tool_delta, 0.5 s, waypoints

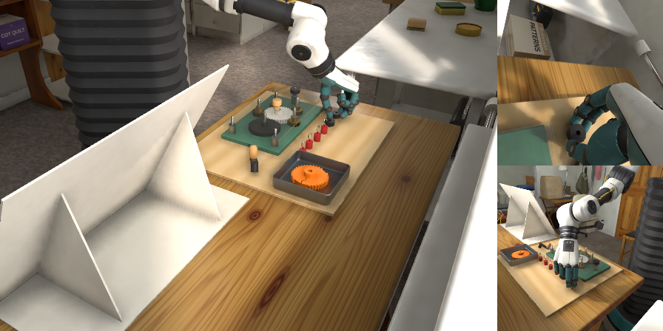R 219 526 1022, 0 100 1, 95 0 31, 16, tips 16 33 124, 25 64 125, 6 63 125, -10 40 62, -21 40 55. Base. Camera 550, 0 56 83, 100 -1 0

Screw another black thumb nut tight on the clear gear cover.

R482463434500500491486t500506498i498495499m500496499r500501495l500501496 B500500500
